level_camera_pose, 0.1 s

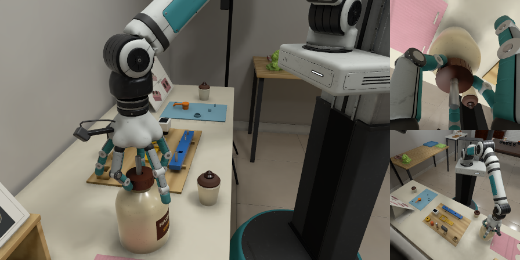R -113 353 511, 1 100 0, 52 0 86, 52, tips 0 -33 146, 89 -29 145, 20 28 146, -22 27 146, -89 -29 145. Base. Camera 519, 1 43 90, 100 -1 0
R472588378501600500552500586052t500500500i500500500m500500500r500500500l500500500 B500500500

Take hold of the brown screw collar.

R472588378501600500560500580053m501500500r500501500
